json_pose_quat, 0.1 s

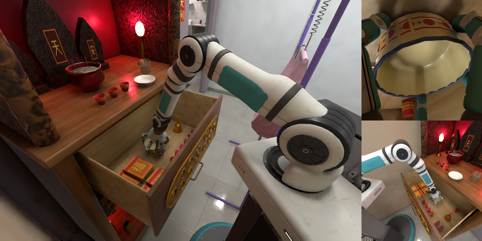R 355 -551 42, 15 -29 -95, 37 -87 33, 129, tips 0 -74 146, 68 -21 146, 43 59 147, -42 57 147, -65 -21 147. Camera 418 170 768, -23 -76 -61, -96 28 2
{"arm": {"position": [0.355, -0.551, 0.042], "rotation": [0.159, 0.965, 0.202, 0.046], "gripper": 0.129, "thumb": [0.000, -0.074, 0.146], "index": [0.068, -0.021, 0.146], "middle": [0.043, 0.059, 0.147], "ring": [-0.042, 0.057, 0.147], "little": [-0.065, -0.021, 0.147]}}

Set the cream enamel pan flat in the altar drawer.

{"arm": {"rotation": [0.160, 0.965, 0.202, 0.046], "gripper": 0.145, "thumb": [0.000, -0.079, 0.146], "index": [0.076, -0.025, 0.146], "middle": [0.048, 0.067, 0.147], "ring": [-0.046, 0.064, 0.146], "little": [-0.076, -0.025, 0.147]}}
